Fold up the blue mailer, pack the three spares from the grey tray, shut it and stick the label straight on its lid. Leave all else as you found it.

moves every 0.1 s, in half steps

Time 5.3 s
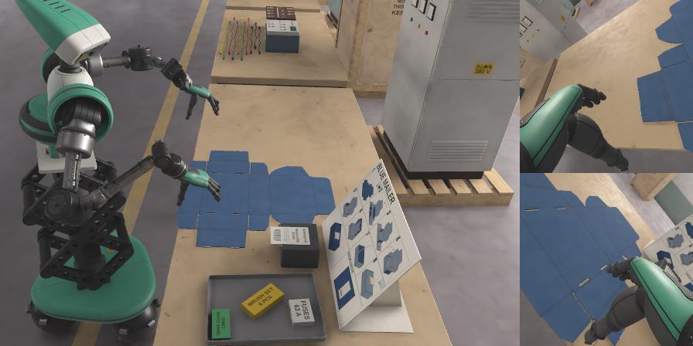C535 R455735546499600501591500541096t515488623i521606624m504606625r487607622l472604602e363726521 L448718661500600500409500459096t515512623i521394624m504394625r487393622l472396602e378687721

hold
R508490525505498492500 L508506531
R521476564511494481500 L519514576500500502500
R529466592514492473500 L526522610
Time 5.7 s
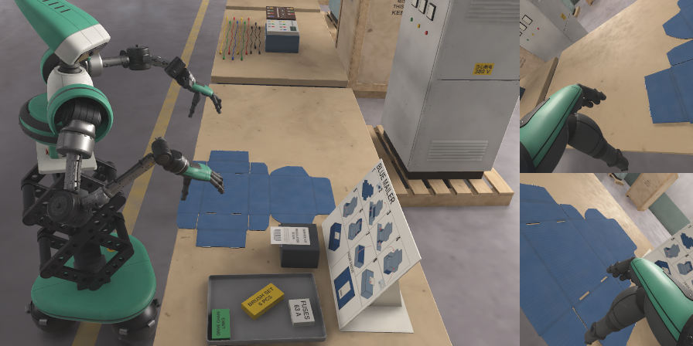C535 R459732555508599506590490543096t515488623i521606624m504606625r487607622l472604602e364728522 L450720671499600500409499459096t515512623i521394624m504394625r487393622l472396602e375688725

R533464601514490471500 L527524618498500502500
R533466601516490471500 L528524616498500502500e457506545
R533466597518490469500 L530522614498500504500
R533466595518492469500 L530522614
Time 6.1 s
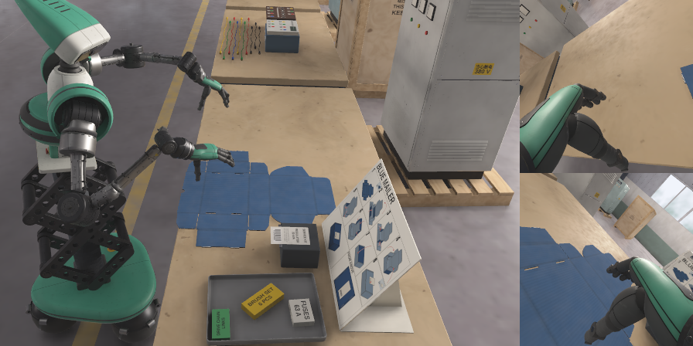C535 R467724576528594518582466546096t515488623i521606624m504606625r487607622l472604602e369731525 L456725696497600498409496459096t515512623i521394624m504394625r487393622l472396602e366690734

R533466597516492469500 L528524616500500502500
R533466599516490469500 L528522616
R533466599516490469500 L528522616500500502500
R525476572514494477500 L530522614e491500507
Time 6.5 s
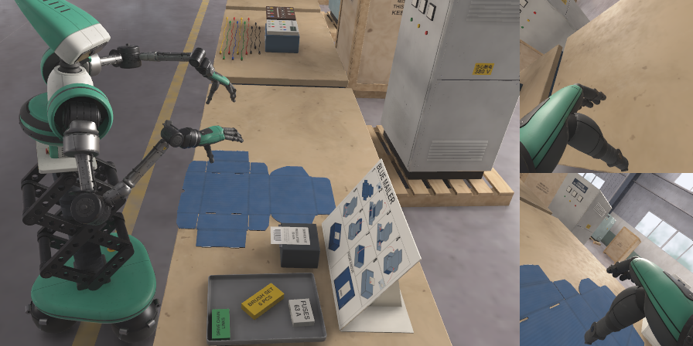C535 R474717598546584530569445547096t515488623i521606624m504606625r487607622l472604602e377733528 L462730721495600498409494459096t515512623i521394624m504394625r487393622l472396602e362692738

R512488533 L530522614500500502500e498498502
L528522614e506500494
R500500498 L528520612498500500500e515500487
L520516584
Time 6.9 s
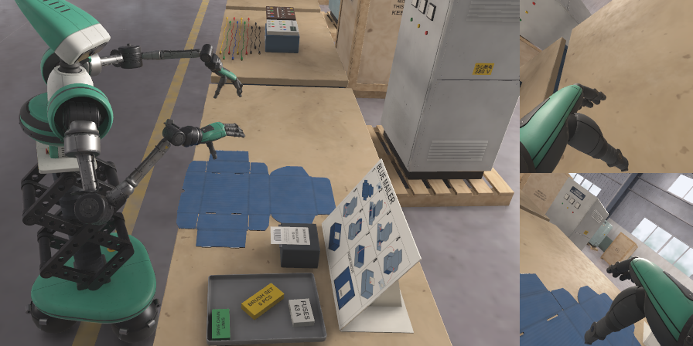C535 R475716600548582532568443546096t515488623i521606624m504606625r487607622l472604602e378734530 L467735745493600497409493459096t515512623i521394624m504394625r487393622l472396602e363692737

L511508537
L504500506502498500500
hold
hold
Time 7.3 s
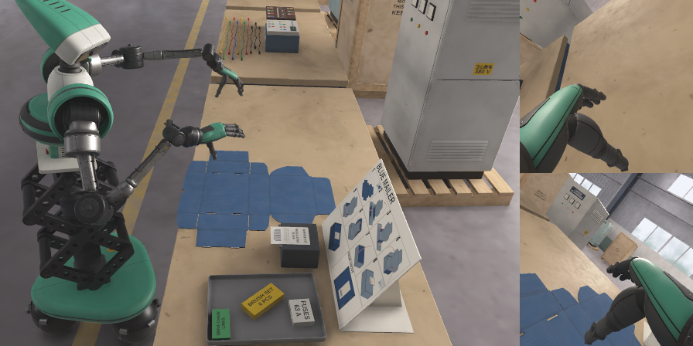C535 R475716600548582532568443546096t515488623i521606624m504606625r487607622l472604602e378734530 L468736748493600497409493459096t515512623i521394624m504394625r487393622l472396602e365692736

hold
B499499499
B496495491
B490488478
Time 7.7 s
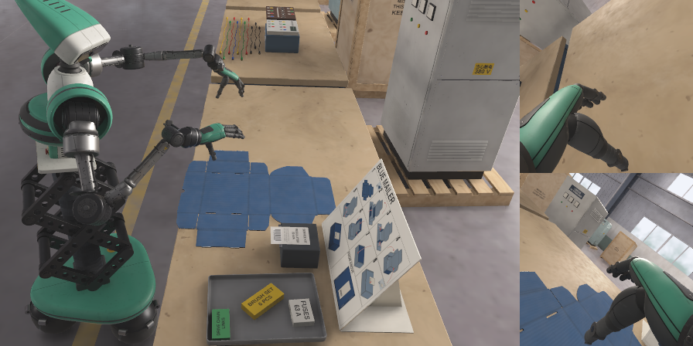C535 R475716596548582531569443545096t515488623i521606624m504606625r487607622l472604602e377734529 L470736744493600497409492460096t515512623i521394624m504394625r487393622l472396602e365692735

B483479464
B476472452
B471467443
B469465437
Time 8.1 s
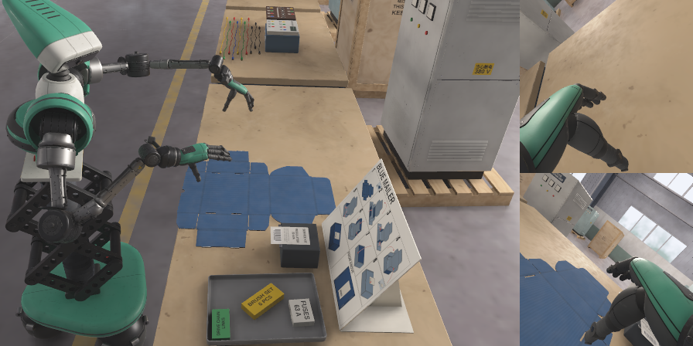C535 R464716559552582523575443534096t515488623i521606624m504606625r487607622l472604602e360734509 L481736706493600498404493474096t515512623i521394624m504394625r487393622l472396602e375692715

B468464435
B468465436
B471467441
B476472450
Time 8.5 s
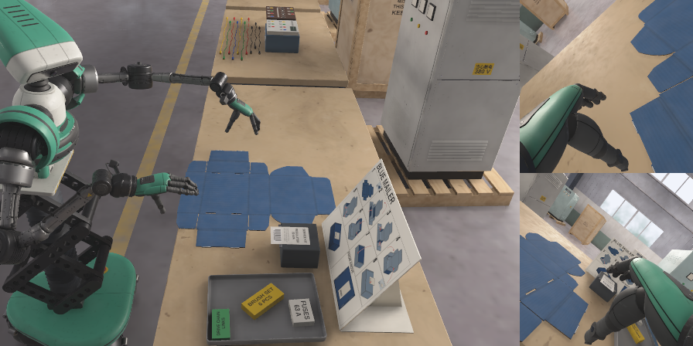C535 R442716516556582514579442519096t515488623i521606624m504606625r487607622l472604602e331734487 L486735658493600500401493492096t515512623i521394624m504394625r487393622l472396602e384692686

B482478461
B488486475
B495494489
hold
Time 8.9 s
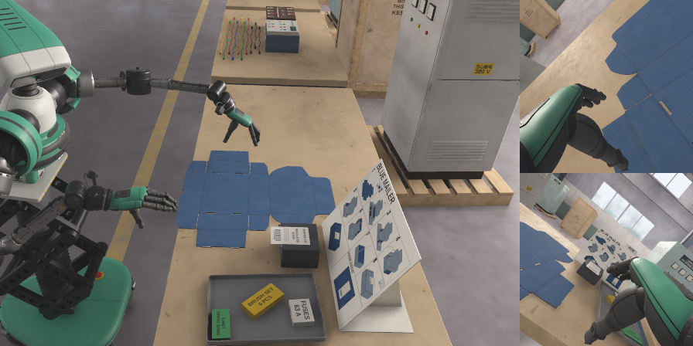C535 R433716503557582510580442514096t515488623i521606624m504606625r487607622l472604602e317734479 L486735642493600501400493498096t515512623i521394624m504394625r487393622l472396602e387692673

hold
hold
hold
hold
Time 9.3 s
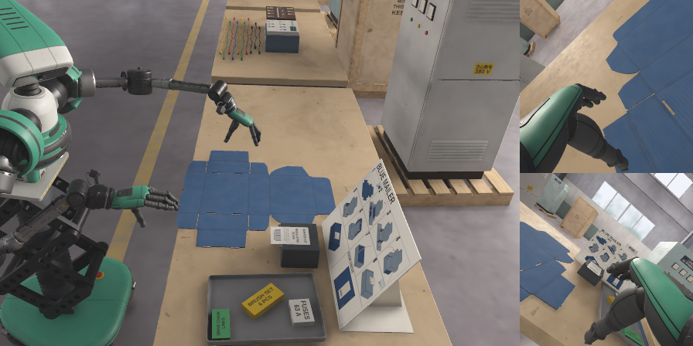C535 R434716504556582510581443515096t515488623i521606624m504606625r487607622l472604602e317734479 L487736643493600500400493498096t515512623i521394624m504394625r487393622l472396602e387692673

hold
hold
hold
hold
hold
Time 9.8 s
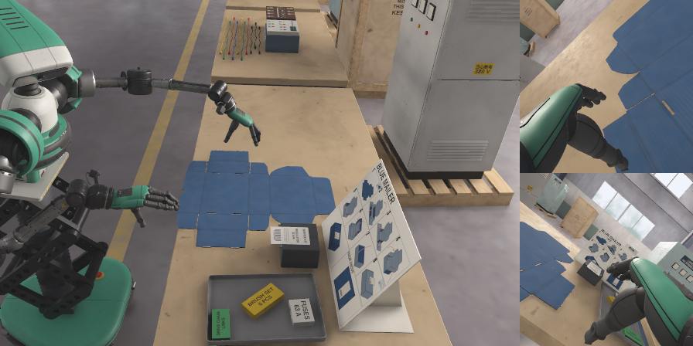C535 R434716504556582510581443515096t515488623i521606624m504606625r487607622l472604602e317734479 L487736642493600500400493498096t515512623i521394624m504394625r487393622l472396602e387692673

R500506500 L500506498e500522496
R502520500e500516498 L500522498e503564488
R502536500500500502500e500532498 L500540500e505596484
R502536500e502538498 L502538502e505600482
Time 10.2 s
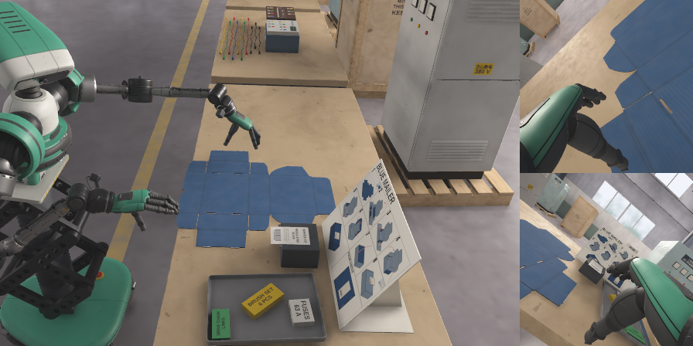C535 R434720504556582510581443515096t515488623i521606624m504606625r487607622l472604602e317737479 L486740642493600500400493498096t515512623i521394624m504394625r487393622l472396602e387703671

R500522500e502530498 L502520502e506582478
R498502500500500498500 L498500502e504550476
Le501518486
R496496502
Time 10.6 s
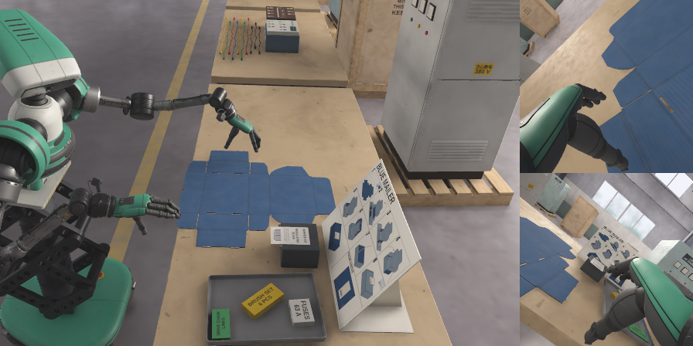C535 R434723504556582510581443515096t515488623i521606624m504606625r487607622l472604602e318741478 L487742642493600500400493498096t515512623i521394624m504394625r487393622l472396602e388715667

hold
hold
R545516521499504514500
R587530542498506530500e619458465
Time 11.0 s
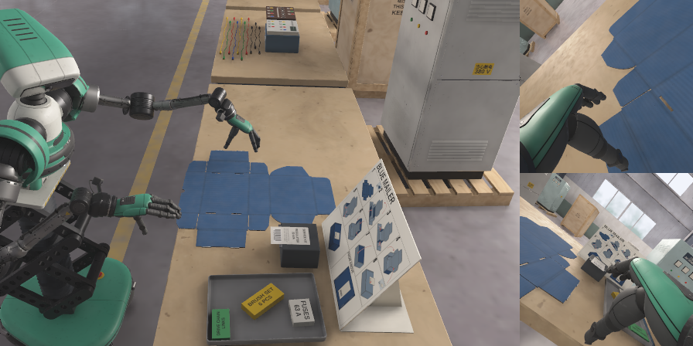C535 R435723504556583510581444514096t515488623i521606624m504606625r487607622l472604602e322740477 L486743642493600500400493498096t515512623i521394624m504394625r487393622l472396602e388715667

R603534548497510536500e644456478
R599534543498512534500e642472510
R599534545498510534500e639486542
R603534550498510534500e641488569
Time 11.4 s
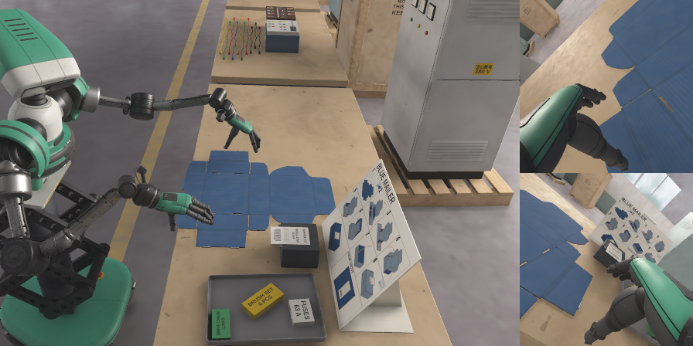C535 R455732515533594505594467510096t515488623i521606624m504606625r487607622l472604602e352733478 L487743642493600500400493498096t515512623i521394624m504394625r487393622l472396602e388715667

R606534554498510534500
R608536554497508536500
R603534552498508534500
R593532549496508530500
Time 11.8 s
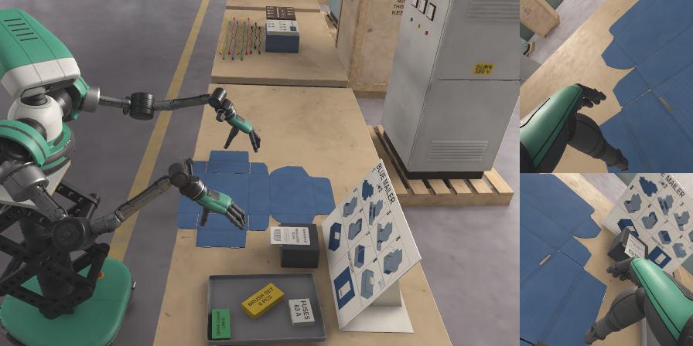C535 R479740527503600502600496504096t515488623i521606624m504606625r487607622l472604602e379726497 L487743642493600500400493498096t515512623i521394624m504394625r487393622l472396602e388715667

R571524541496506522500
R538510523499502510500
R511502509500500502500
R500500500
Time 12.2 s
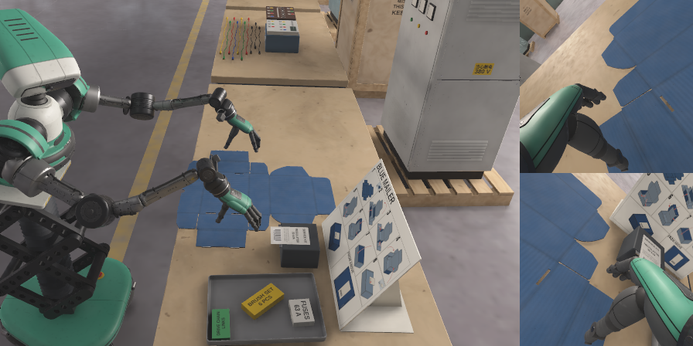C535 R488744532492600500600508501096t515488623i521606624m504606625r487607622l472604602e389718508 L487743643493600500400493498096t515512623i521394624m504394625r487393622l472396602e388715667

hold
R498510502 L500508500
R498530506 L500530500
R496548506 L496550500
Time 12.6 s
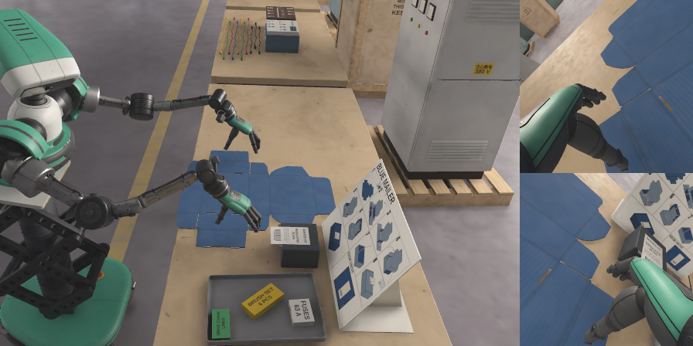C535 R487746532493600500600507501096t515488623i521606624m504606625r487607622l472604602e388720508 L486745642493600500400493498096t515512623i521394624m504394625r487393622l472396602e387716667

R492552505 L494554500
R482542503 L484542501
R462522501 L466522500
R436510499 L440512500500502500500
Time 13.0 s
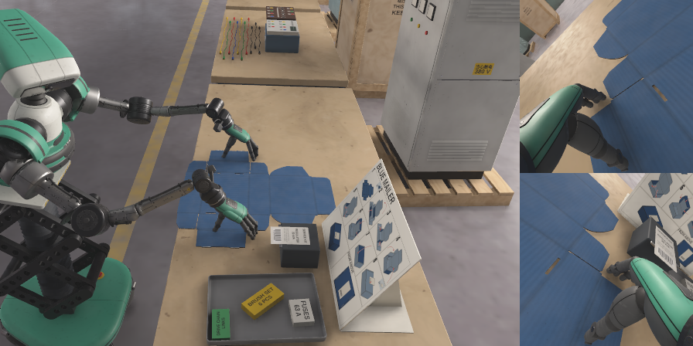C535 R483754533494600500600506502096t515488623i521606624m504611624r487607622l472604602e384726506 L483753642494600500400494498096t515512623i521394624m504389624r487393622l472396602e384721670

R416508498m500495501 L418510500m500505501
R404508499500502504500m500494502 L404508501m500507502
R402506499m500493502 L402508499m500508502
R410506499m500492502 L410508499m500509502
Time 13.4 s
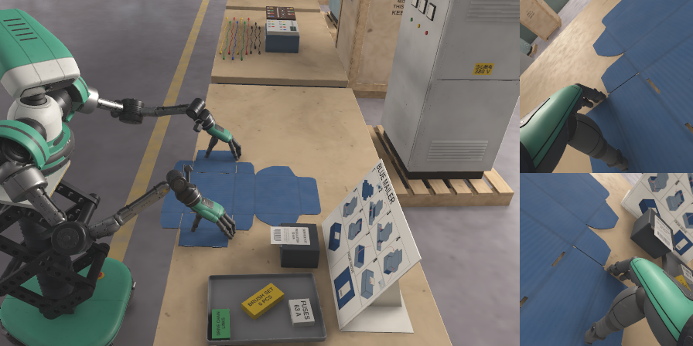C535 R465754533496600500600504501096t515488623i521606624m504610624r487607622l472604602e372735496 L465753642496600501400496499096t515512623i521394624m504389624r487393622l472396602e372729681

R426506499m500492502e456510465 L426508501m500509502
R452496500m500492501 L454496501497500508500m500509502
R490470503 L494468500m500509502
R509450517500498500500 L528450500491494507500t500498501i500502501m500503501r500504500l500503502
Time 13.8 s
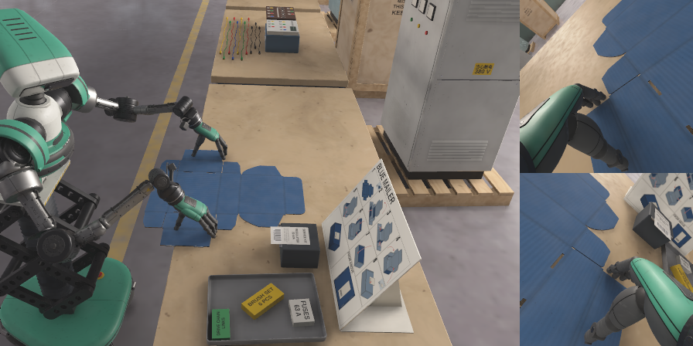C535 R455752533494600500600506500096t515488623i521606624m504602626r487607622l472604602e367736491 L455751642494600500400494499096t515512623i521394624m504398626r487393622l472396602e367729686

R497456544501494492500m500503500 L546454499479484511500t500499500m500498499r500501500l500501500
R473478566503490486500m500505500 L546474499467476514500i500501500m500498499r500502500l500501501
R458492583503488482500 L544484501461470513500t500499500i500501500
R451496591503488480500 L544492499459468511500t500497501i500502501m500501500r500502500l500499500
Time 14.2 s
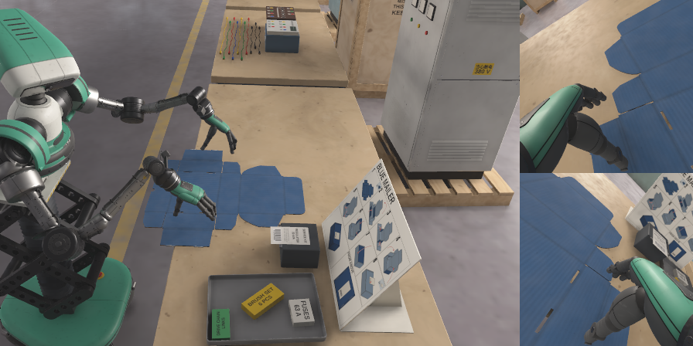C535 R452746546504600501600496507096t515488623i521606624m504606626r487607622l472604602e367737494 L465744641487596477402484486096t515511623i521396625m504396625r488396622l472398603e375726679

R449498593503488480500 L546494499459468511500
R449500591503488480500 L546496499459468513500t500497501i500503501r500502500l500502501
R449500591503488480500 L544496499459468513500t500494502i500505501m500501500
R449500591503488480500 L544496499459468513500t500498500i500502500m500503500r500502500l500501500
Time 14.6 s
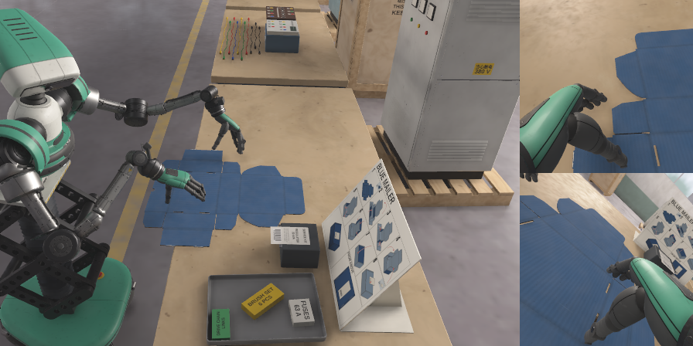C535 R441746565518598504597481515096t515488623i521606624m504606626r487607622l472604602e364743498 L475743640488583446410468471094t515507624i521400626m504397625r488398622l472401605e380725673

R449500591503488480500e494520528 L542496499459468513500t500494501i500502500m500502500r500502500
R451500591503488480500e498520530 L544496499459466513500t500502499i500499499r500501500l500499500
R451502591503488480500e496520534 L542498497459466513500t500499500i500501500m500501500r500502500
R458500577503490484500 L542498497459468513500t500492502i500505501m500503500r500503500l499499500
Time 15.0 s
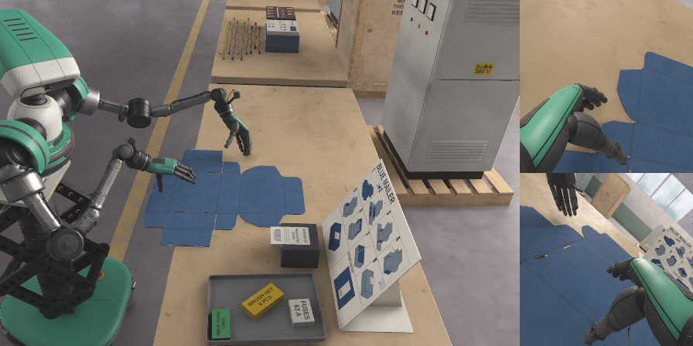C535 R431745585533594508591466523096t515488623i521606624m504606626r487607622l472604602e363748505 L484742638496561421422449464090t515505625i521401625m504399625r488399622l473402605e384723667

R477498540503494490500 L542498497459468513500t500500499i500502500
R493500512 L542498495459466513500t500500499i500502500m500504500r500503500l500502501
R500500500500500500500 L543498493459466513500t500502500m500501500
R500500498 L534500495465472509500t500489501i500506501m500505500
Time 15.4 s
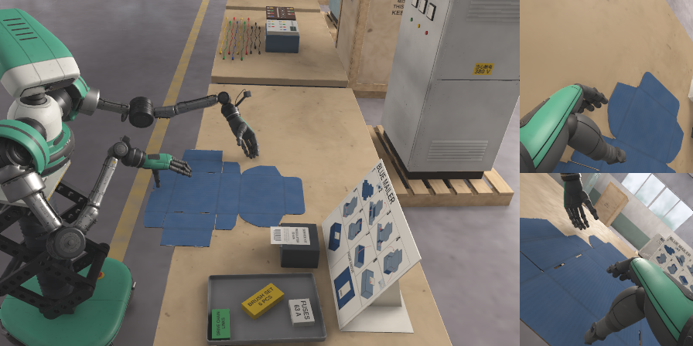C535 R428745590537593510589462524096t515488623i521606624m504606626r487607622l472604602e362749507 L493740637510538408435433465084t515503625i521404626m504403625r488403622l472403606e388719662

L518498497482484505500t500501500i500499500m500501500
Lt500493500i500503500m500502500
L500498500500500500500t500488500i500506500m500503500
Lt500483500i500509501m500504500
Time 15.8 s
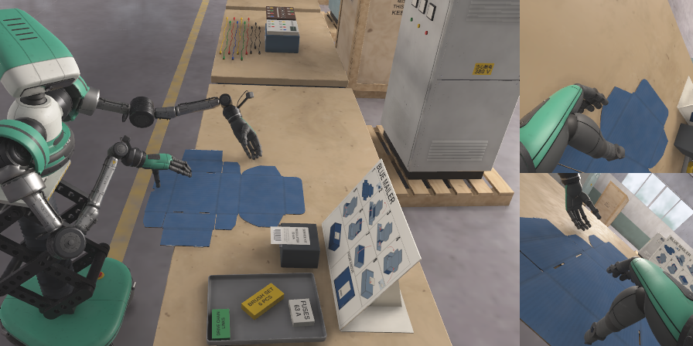C535 R428745590536593510589462524096t515488623i521606624m504606626r487607622l472604602e362749507 L497740636518527405441426468077t515498626i521407626m504405625r488403622l472403606e389718661

L500500500t500508498i500496499m500498500
hold
hold
R502520502
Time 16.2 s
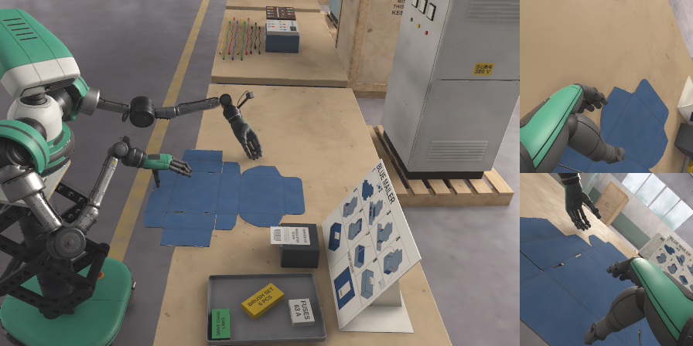C535 R428745590536593510589462524096t515488623i521606624m504606626r487607622l472604602e362749507 L497740636518527405441426468081t515501624i521405625m504404625r488403622l472403606e389718661

R502540502
R502546500
R502540500
R502538500
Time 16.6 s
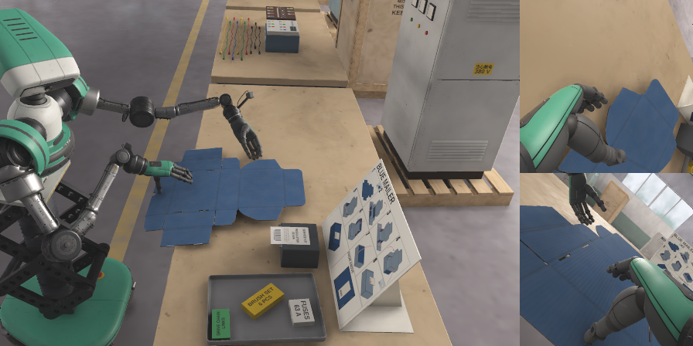C535 R429754591536593510589462524096t515488623i521606624m504606626r487607622l472604602e358750506 L497740636518527405441426468084t515502624i521404625m504404625r488403622l472403606e389718661

R504534500 L498500496
R502520500 L498500470
R500508500 L498500440
L502502424
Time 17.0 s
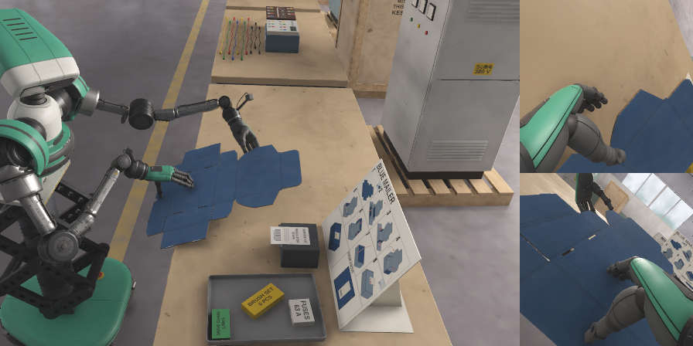C535 R429758591537592510589462524096t515488623i521606624m504607625r487607622l472604602e357751505 L496740630518527405441426468084t515502624i521404625m504404625r488403622l472403606e388720659

R502502500500500504500 L501502428
R506490502497502516500 L501502456
R510474505492502527500m500499500
R512462507492500531500e561478543
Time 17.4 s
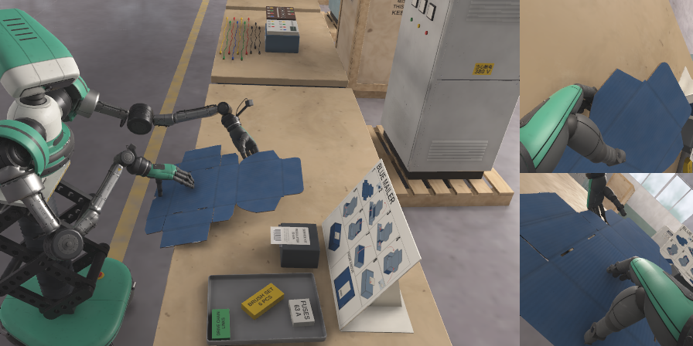C535 R430756591527596507593472524096t515487623i521606624m504607626r487607622l472604602e361750509 L497740620518527405441426468084t515502624i521404625m504404625r488403622l472403606e388722655

R509460509492498533500t500501500r500499500 L500498502e499498508
R510472507492498533500i500499500m500499500
R512486505492500531500t500502501i500498501m500498500r500498500l500498501
R514510503492500525500
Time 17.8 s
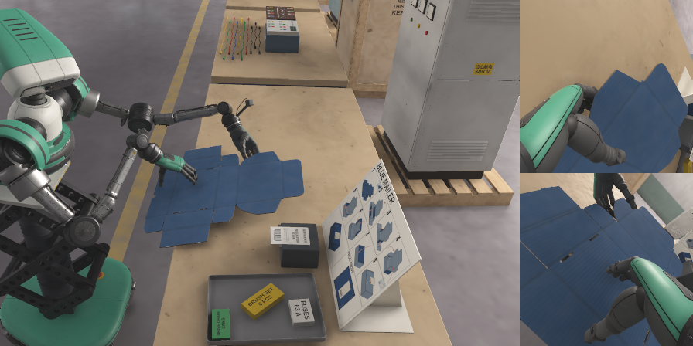C535 R431750592503600501596497526096t515489623i521605624m504605625r488605622l472604602e372745518 L497740620518527405441426468084t515502624i521404625m504404625r488403622l472403606e388722656

R516528503494500522500 Li500500501
R510536501497500512500m500499500
R502538500
R498534498 Li501502500
